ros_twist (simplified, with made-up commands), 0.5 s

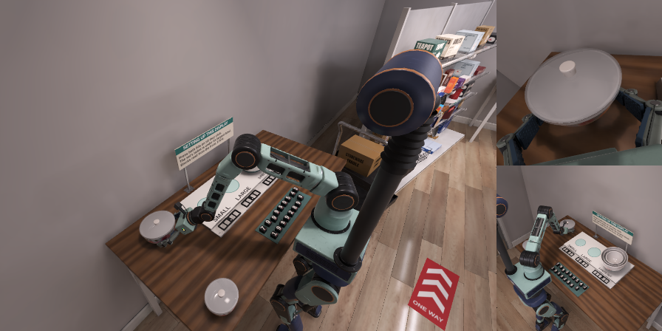R 644 359 21, 68 40 -62, 51 -86 0, 134. Base. Camera -58 672 944, 46 -63 -62, -81 -59 1

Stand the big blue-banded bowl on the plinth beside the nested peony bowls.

twist: {linear: {x: 0.065, y: 0.039, z: 0.072}, angular: {x: 0.28, y: -0.48, z: 0.00}}
gripper: {position: 0.131}
cmd_vel: {linear: {x: 0.000, y: 0.000}, angular: {z: 0.000}}
